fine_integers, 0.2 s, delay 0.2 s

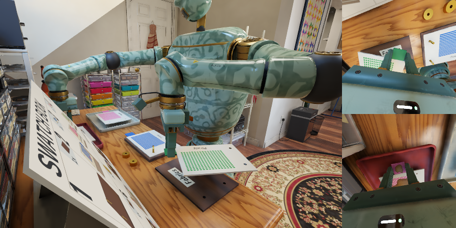R 655 -243 34, 0 1 -100, -100 -4 0, 33. L 455 236 81, 1 0 -100, -49 -87 -1, 33. Base. Camera 714 567 317, -59 -75 -31, -79 61 2
65536,-24277,3358,-22598,21732,185,3302,45538,23634,8087,-30355,8006,-215,3301,0,0,0

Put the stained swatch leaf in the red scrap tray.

65529,-24292,1699,-22588,21716,188,32,45545,23638,8108,-30345,8005,-196,48,0,1,2
